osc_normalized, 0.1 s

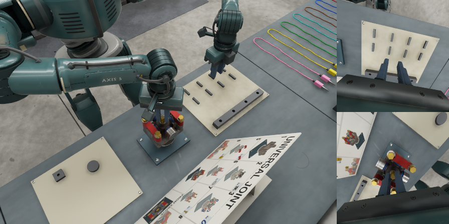R 476 1 153, 1 0 -100, -71 -71 -1, 13. L 424 292 114, 0 1 -100, 2 100 1, 24. Base. Camera 761 -211 716, -43 35 -83, 62 78 1

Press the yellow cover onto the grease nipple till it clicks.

[0.000, 0.000, 0.000, 0.000, 0.000, 0.000, 0.83, 0.000, 0.000, 0.000, 0.000, 0.000, 0.000, 0.56, 0.000, 0.000, 0.000]
